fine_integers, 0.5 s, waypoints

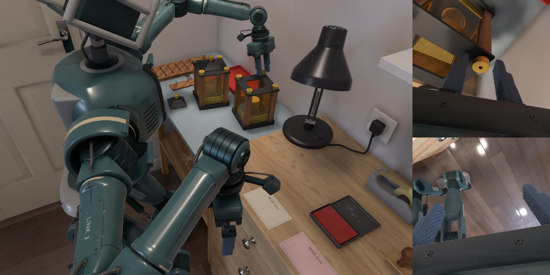R 269 -348 1033, 0 -1 -100, 0 -100 1, 110. L 554 361 965, 15 -22 -96, 82 57 0, 36. Base. Camera 191 -708 1597, 9 74 -67, 99 -13 0
26906,-34836,103301,31354,23,-60,11000,55422,36099,96535,13380,25717,-1871,3568,0,0,0

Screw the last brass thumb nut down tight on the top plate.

26919,-34864,103297,31359,23,-65,11000,55460,35878,96015,9255,30118,-80,3568,1,3,-3
